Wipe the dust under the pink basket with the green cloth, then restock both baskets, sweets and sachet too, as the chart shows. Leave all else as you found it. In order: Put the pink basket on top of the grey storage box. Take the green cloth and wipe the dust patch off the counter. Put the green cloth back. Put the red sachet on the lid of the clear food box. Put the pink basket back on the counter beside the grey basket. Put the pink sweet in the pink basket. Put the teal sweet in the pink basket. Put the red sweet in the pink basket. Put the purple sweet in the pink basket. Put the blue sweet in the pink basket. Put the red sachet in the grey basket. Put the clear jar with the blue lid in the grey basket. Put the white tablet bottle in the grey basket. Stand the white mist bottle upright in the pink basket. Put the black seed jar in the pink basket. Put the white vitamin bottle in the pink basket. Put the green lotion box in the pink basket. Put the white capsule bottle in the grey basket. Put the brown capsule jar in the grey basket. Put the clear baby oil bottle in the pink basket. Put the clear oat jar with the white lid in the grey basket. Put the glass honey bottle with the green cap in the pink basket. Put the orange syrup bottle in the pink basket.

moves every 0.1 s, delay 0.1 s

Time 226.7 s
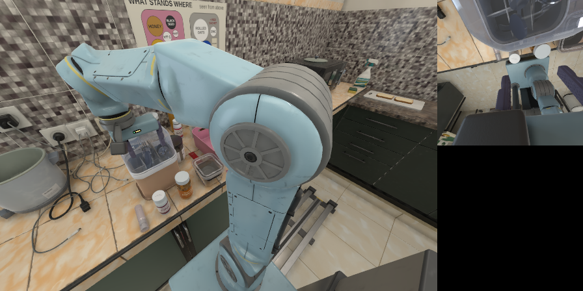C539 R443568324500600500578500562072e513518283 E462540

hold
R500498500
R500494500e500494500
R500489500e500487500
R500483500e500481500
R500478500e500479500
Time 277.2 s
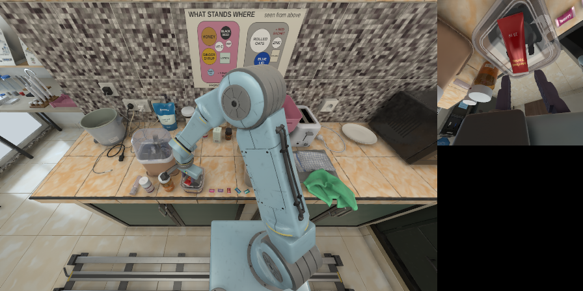C548 R462645336487599494586508450038e515534313 E500549

R536472534500494498500
R541474538500494498500
R543474539500493498500
R542475538500493497500
R543475540501494497500
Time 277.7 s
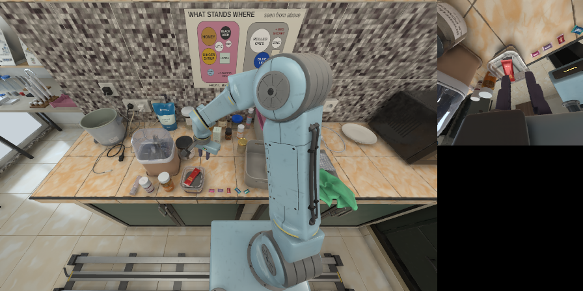C548 R483630354491599493592505461024e530529311 E500549

R543477540501494497500e522501506
R542478539500493497500
R543479540500493498500
R544479541501494498500
R544480541501494497500
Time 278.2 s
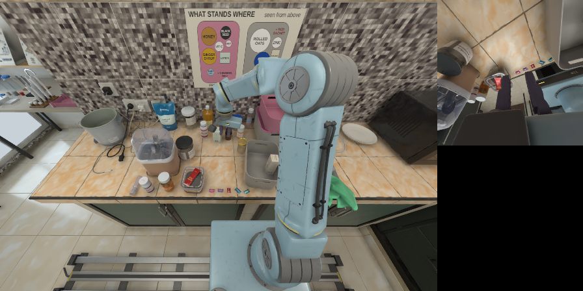C548 R506617376497600494596501472024e541530315 E500549

R543482541501493497500
R544482541501493498500
R545483542502493498500
R545484542502493498500
R544485541501494497500
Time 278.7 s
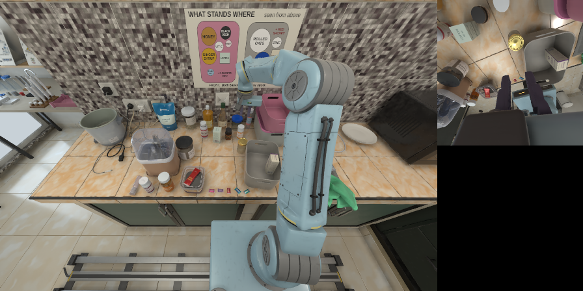C548 R530607399502600496599498485024e549536324 E500549

R545486542501494497500
R544488542502493498500
R539490537502494498500
R534491533502495498500
R528493528501495498500
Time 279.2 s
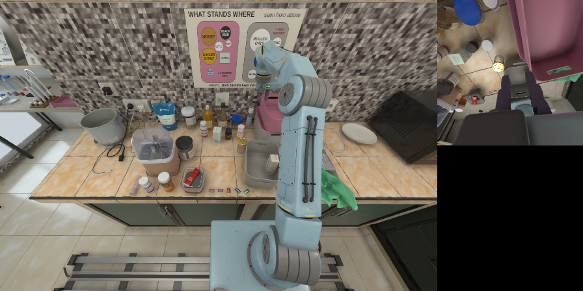C548 R553599420506600499600494496024e555550338 E500549

R522496522501496499500
R513498514
hold
hold
R499500500
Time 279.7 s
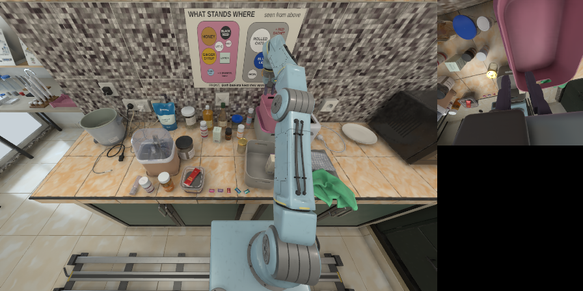C548 R562597428508600500600492501024e556564348 E500549

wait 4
R499500500
hold
hold
hold
R501511500500499500500
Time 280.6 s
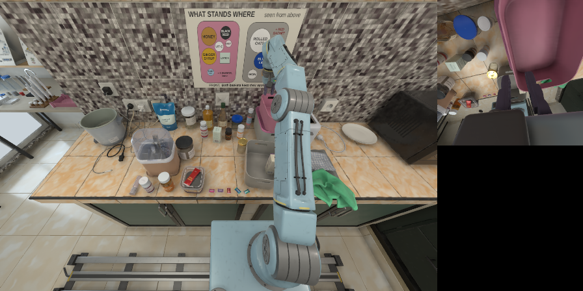C548 R561597428508600500600492501024e556564349 E500549

R502523499
R502531499
R501533500
R499535500
R500534500e509503500
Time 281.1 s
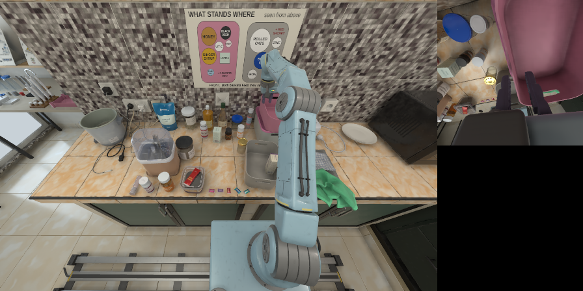C548 R562612428508600500600492502024e558561347 E500549

R501525500
R501516500
R503509500
R506505500
R505502500
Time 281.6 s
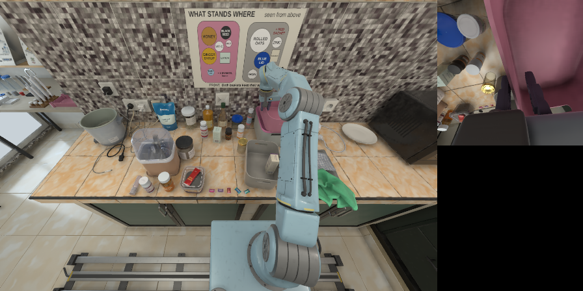C548 R563622428508600500600492502024e561563347 E500549

hold
hold
R501500500500500500476
hold
R500500500
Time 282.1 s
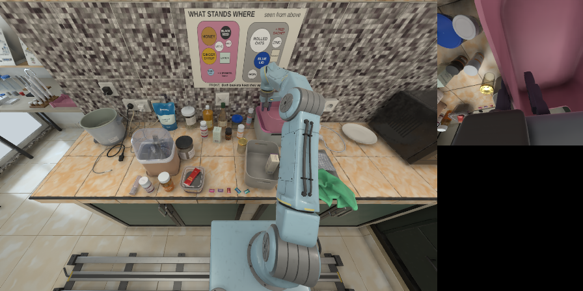C548 R564622428508600500600492502018e562563347 E500549

hold
hold
hold
R499496499
R498490499
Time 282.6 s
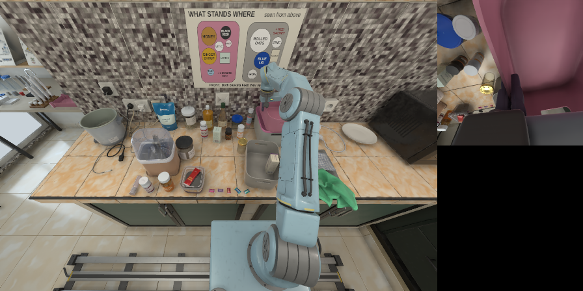C548 R563622428507600500600493502002e562563347 E500549

R493483495
R485478490
R473479482
R462486474500499499500
R454494468
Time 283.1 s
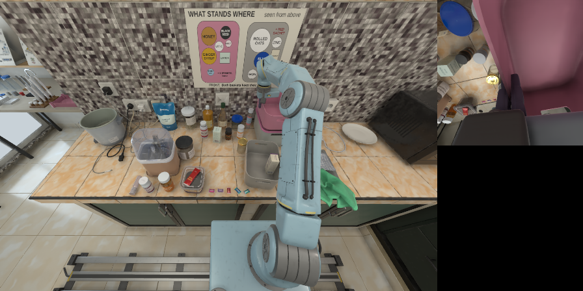C548 R555613422507600500600493502002e559556343 E500549

R452499467
R452502467
R453504467
R452506467e485484484
R453507468
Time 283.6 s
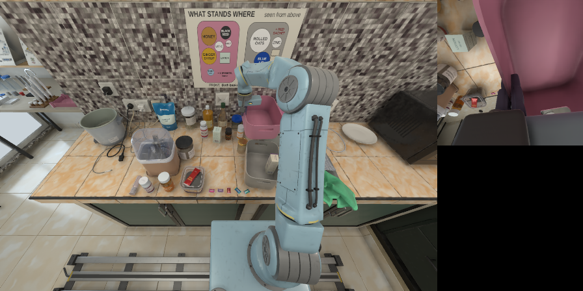C548 R529614404508600501600492502002e549541330 E500549

R454508469500499500500
R452511467
R453513468
R454514468
R456515470
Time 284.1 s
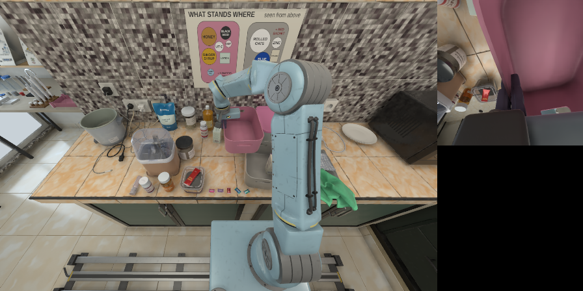C548 R503621386508600501600492503002e540536324 E500549

R458516471
R465517476499499500500
R477515484
R488510491
R495504497
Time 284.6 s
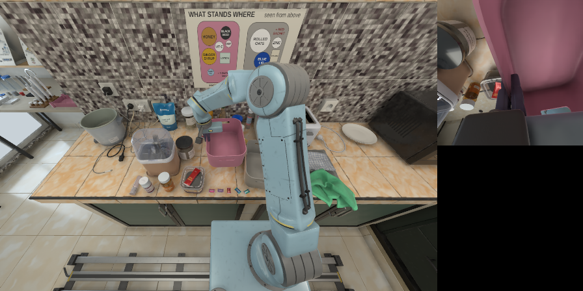C548 R485629374507600500600493504002e529537323 E500549

hold
hold
hold
R500511499
R500523500500500499500
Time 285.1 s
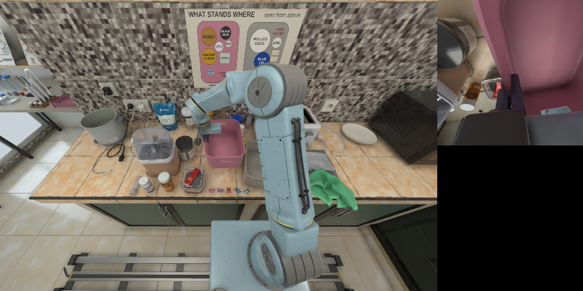C548 R484630374507600500600493504002e529537323 E500549

R500532500e496513514
R501535500e496515516
R501536500
R500534499
R500531499
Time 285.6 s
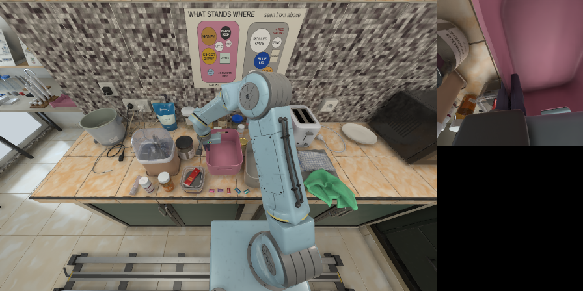C548 R484648373508600500600492504002e526544330 E500549

R500524500
R501518500
R501513499
R500506500
R500501500
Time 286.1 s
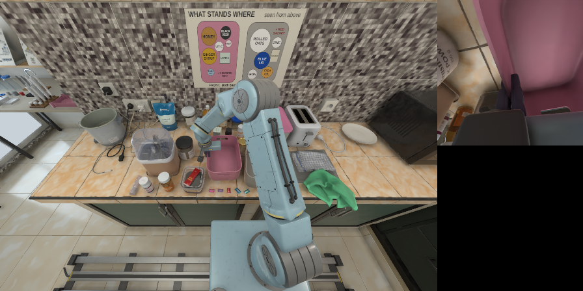C548 R484659373508600500600492504002e523550335 E500549

hold
hold
R500501500500500500510
hold
hold
hold
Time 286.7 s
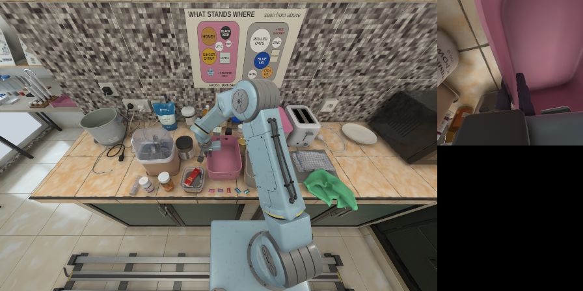C548 R484659373508600500600492504016e523550335 E500549

R499495500
R497487500
R496475500
R497464499500501500500
R492457494499507500512
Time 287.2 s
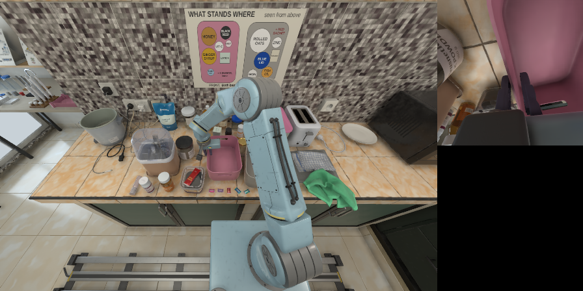C548 R483653373508600500600492504016e523547333 E500549

R481452486498516501500
R469449479497524501500e495482476
R464450475497528502500
R463453475497530503500
R461453474497531503500
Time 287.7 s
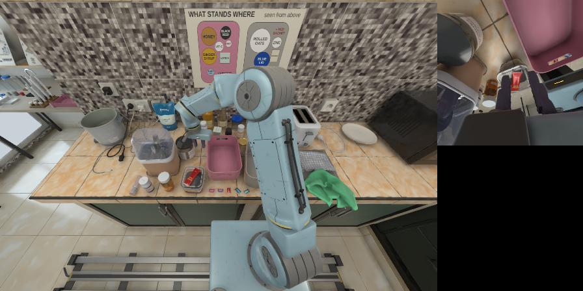C548 R472628365505600495596494472028e522537321 E500549

R460453473497532503500
R461455474497531504500
R459464473498533504500
R458484472499534504500
R457508472499534505500
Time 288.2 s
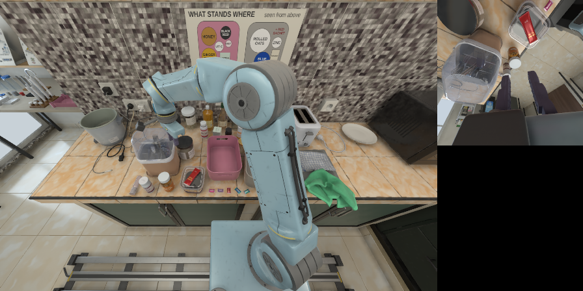C548 R451604350493599490563497423028e516531308 E500549

R460531474500532505500
R465544478501529504500
R468547479501526504500
R475539483501520503500
R483528489501514502500
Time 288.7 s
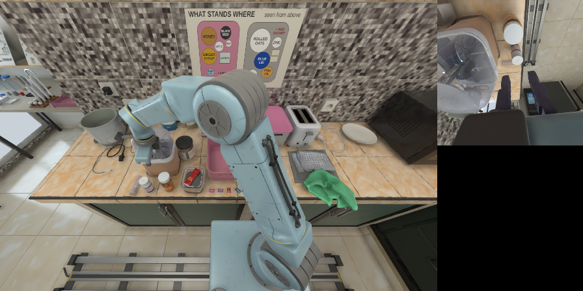C548 R430618337482598497510499401028e504534302 E500549

R490517494501509502500
R496508498
hold
R500501500
hold
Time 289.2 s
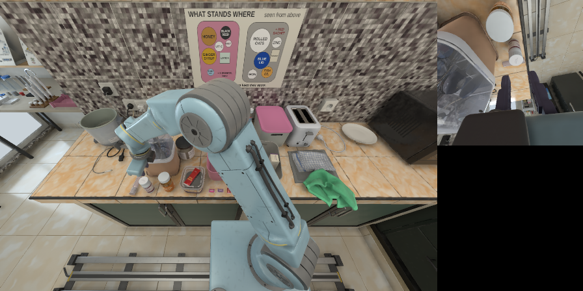C548 R425626333479598501495500400028e498536301 E500549

B500498500
B500489500
B500477500
B500464500
B499454500
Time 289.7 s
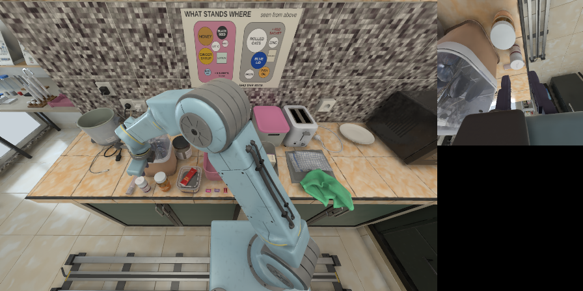C548 R425627333479598501496500400028e496536301 E500549

B499446500
B500442500
B500439500
B500438500
B500441500
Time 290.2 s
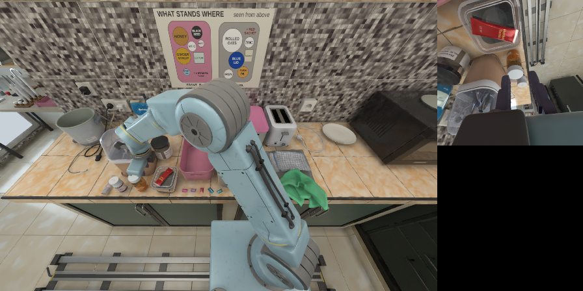C548 R425627333479598501496500400028e495536301 E500549

B500447500
B500455500
B500464500
B500475500
B500486500
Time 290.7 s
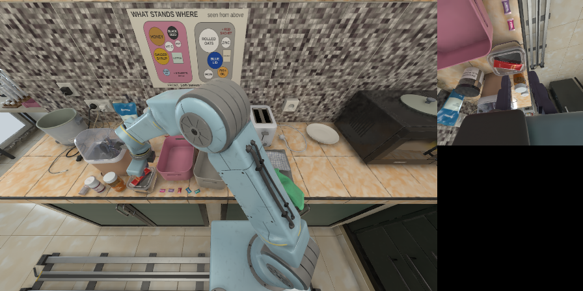C548 R425626333479598501496500400028e496536301 E500549

hold
hold
R500500500
hold
hold
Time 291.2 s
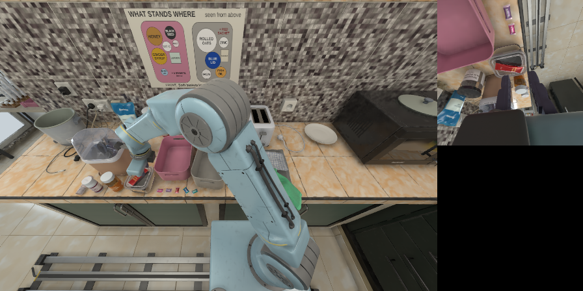C548 R425626333479598501496500400028e498536301 E500549

hold
R500511500
R500523500
R500537500
R501547500
R502551500
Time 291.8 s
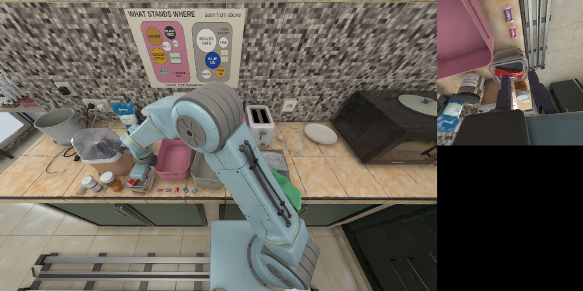C548 R425636333479598501496500400028e495539303 E500549

R501548500
R501537499
R501526499
R501512500
hold
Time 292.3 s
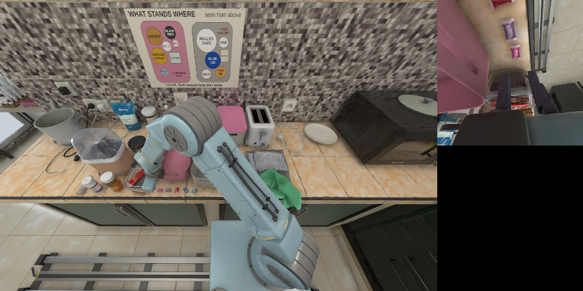C548 R425658333479598501496500400028e486549309 E500549

hold
hold
R501508497500501500500
R502516495
R502523496
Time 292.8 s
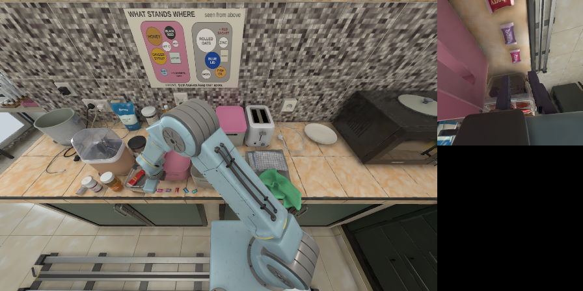C548 R426661332479598501495500400028e485550309 E500549

R502526499
R501521500
R501514500
R501509500
R500508500
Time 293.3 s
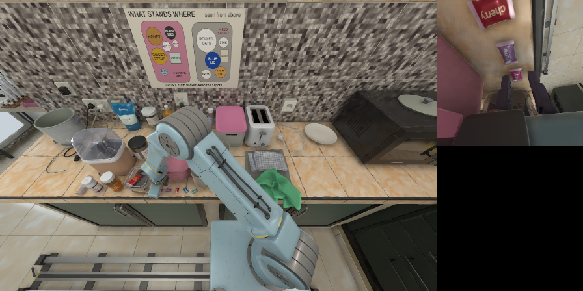C548 R426672332479598501495500400028e481556312 E500549

R500505500
hold
hold
R500503500500500500490
R500503500500500500490
R500503500500500500490
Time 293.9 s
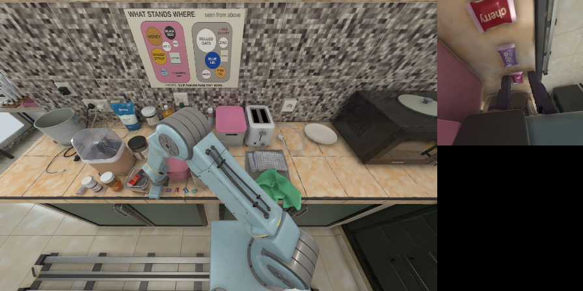C548 R426673332479598501495500400028e480557312 E500549

R500503500500500499477
hold
R500503500500500500500
hold
hold
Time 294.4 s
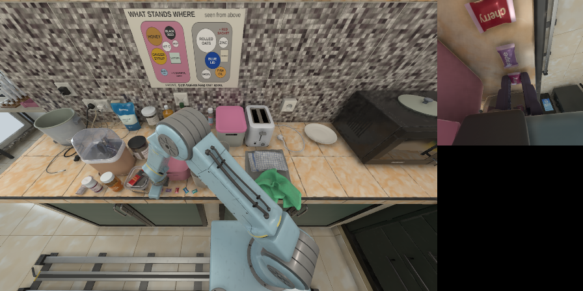C548 R426673332479598501495500400017e480557312 E500549

R499498500e502499502
R499489500e506493499
R498475499e510485494
R498462498500498500500
R500459500500491501500
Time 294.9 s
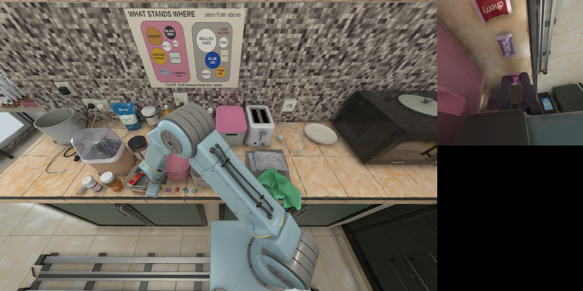C548 R426666332479598501495500400016e483554311 E500549

R504463503499479503500
R508468506499470504500
R509472508498467505500
R509476507498466505500
R510480508497466504500
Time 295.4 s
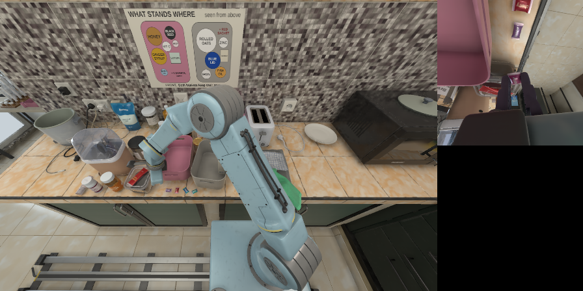C548 R429647334475596489541500409016e499546317 E500549

R510486507496466504500
R510492507496466504500e519515528
R511497507496466503500e514519527
R512499507496466502500
R512500507495467502500
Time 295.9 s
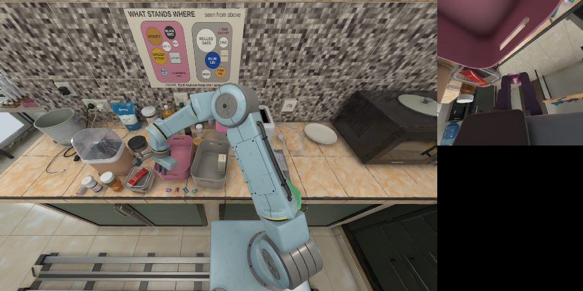C548 R435641338483593469588500452016e510551331 E500549

R512500507495466501500
R512500508495466501500
R512500508495466500500
R513500508495466499500
R513500508495466499500
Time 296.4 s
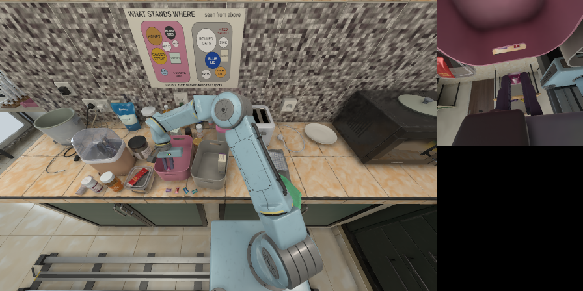C548 R442641342506590456599500514016e510561339 E500549

R513500509496466498500e487514503
R513500510496466497500
R513500510496466497500
R513500510497465497500
R511500509498470497500
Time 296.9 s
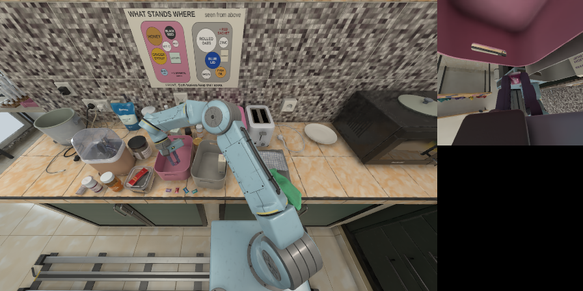C548 R449641348536585462571501570016e503568340 E500549

R509500508498476497500
R506499505499485497500
R502500502500494499500
R500500500500498500500
hold
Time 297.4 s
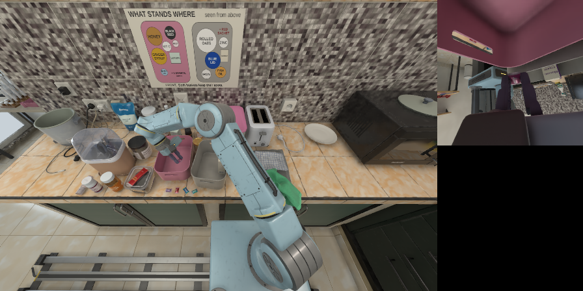C548 R453640350549583474547500588016e498567337 E500549

R500500500
R502506499
R505517497
R506527497
R503534498e501519512
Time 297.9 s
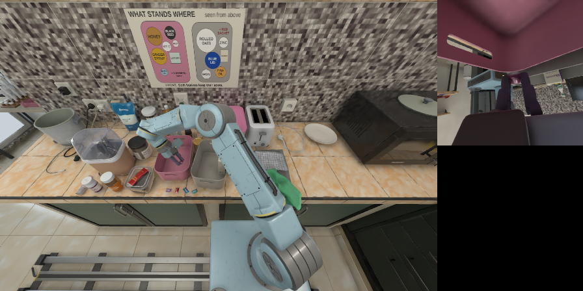C548 R454645350550583474547500588016e498568338 E500549

R501536499
R500538500
R500534500
R500530500
R500523500
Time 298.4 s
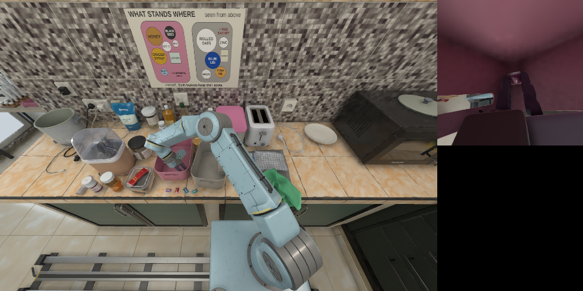C548 R454664349550583474547500588016e496580343 E500549

R500516500
R500510500
hold
hold
hold
R500500500500500500510
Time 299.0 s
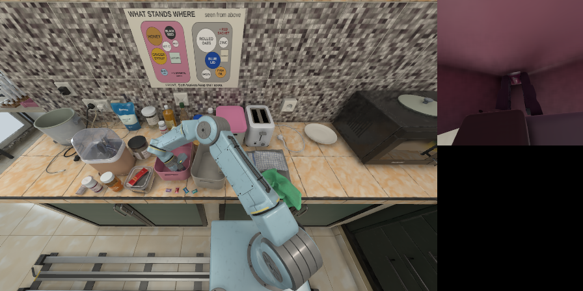C548 R454671349549583474547500588016e495585344 E500549

R500500500500500500507
hold
hold
R500495499
R500487499
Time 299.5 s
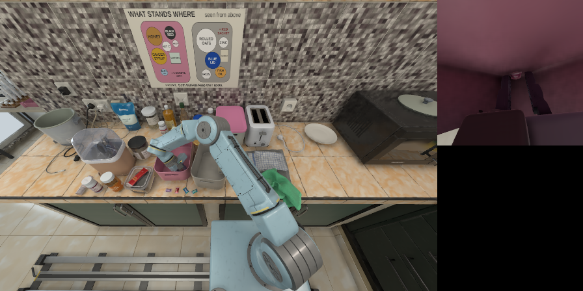C548 R454671349549583474547500588024e495585344 E500549

R499478499e505487497
R499470500e506482495
R501460500500499500500e506474491
R502448498500498500500e508466487
R506450491500491500505e509463483
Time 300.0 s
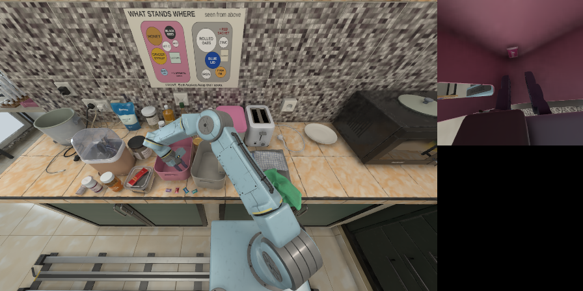C548 R454657349549583474546500589024e498575342 E500549

R513462481500480500500e510462481
R518476472500471499500e511464480
R521486469500467500500
R521494469499467500500
R521498469499467500500
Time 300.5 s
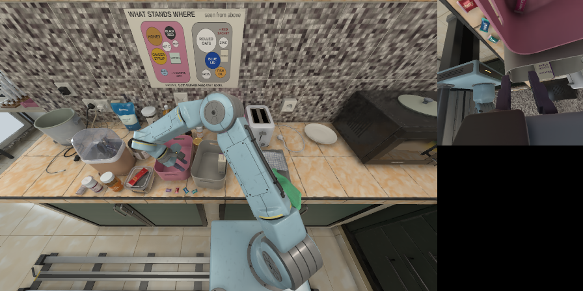C548 R462639338555583496508500600029e503556332 E500549

R518504471500468500500
R515511474500473500500
R511522482500482500500e496503501
R505532493500492500500e490518512
R501539501e485526516
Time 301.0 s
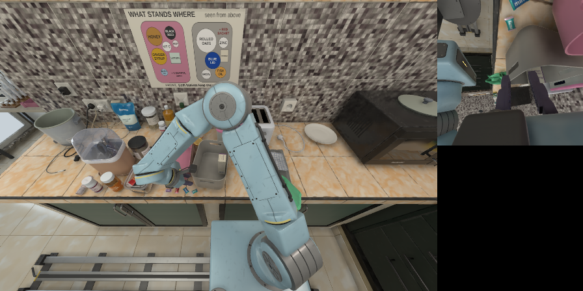C548 R471644324550583524457500591029e505548326 E500549

R500540503e485528516
R500535503500500500500e487526514
R500529503e489522511
R500518502
R500508501
